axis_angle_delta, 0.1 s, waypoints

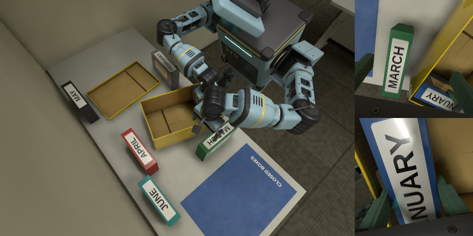R 385 56 140, -10 3 -99, 95 -30 -11, 59. L 559 203 295, 0 0 -100, 0 -100 0, 110. Base. Camera 864 380 1022, -30 -35 -89, -77 64 1

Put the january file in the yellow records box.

right position: -0.1 0.1 0.0; rotation: -0.55 0.14 -0.82 0.1; gripper: 6.5
left position: 0.0 0.0 0.0; rotation: -0.91 0.12 0.41 0.3
base: 0.0 0.0 0.0
